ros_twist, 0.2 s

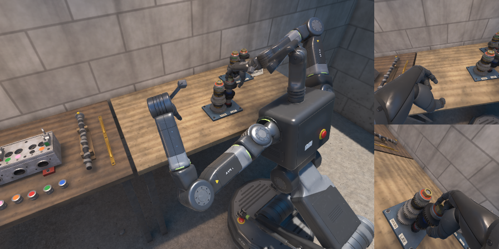R 433 -11 196, 23 6 -97, 94 24 24, 41, tips 15 7 124, 19 83 126, 6 44 74, -10 40 66, -21 40 59. L 347 417 255, 0 -50 -86, -100 0 0, 27, tips 15 -18 124, 15 -76 125, 7 -43 74, -10 -40 66, -21 -39 59. Base. Camera -269 781 842, 61 -42 -67, -60 -80 -5

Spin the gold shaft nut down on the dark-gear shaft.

right_twist: {linear: {x: -0.015, y: -0.074, z: -0.003}, angular: {x: 0.01, y: 0.01, z: 0.00}}
right_gripper: {position: 0.044}
right_thumb: {thumb_x: 0.000, thumb_y: 0.000, thumb_z: 0.000}
right_index: {index_x: 0.000, index_y: 0.014, index_z: 0.001}
right_middle: {middle_x: 0.000, middle_y: 0.000, middle_z: 0.000}
right_ring: {ring_x: 0.000, ring_y: 0.000, ring_z: 0.000}
right_little: {little_x: 0.000, little_y: 0.000, little_z: 0.000}
left_twist: {linear: {x: 0.006, y: -0.004, z: -0.001}, angular: {x: 0.00, y: 0.00, z: 0.00}}
left_gripper: {position: 0.027}
left_thumb: {thumb_x: 0.000, thumb_y: 0.000, thumb_z: 0.000}
left_index: {index_x: 0.000, index_y: 0.000, index_z: 0.000}
left_middle: {middle_x: 0.000, middle_y: 0.000, middle_z: 0.000}
left_ring: {ring_x: 0.000, ring_y: 0.000, ring_z: 0.000}
left_little: {little_x: 0.000, little_y: 0.000, little_z: 0.000}
cmd_vel: {linear: {x: 0.000, y: 0.000}, angular: {z: 0.00}}
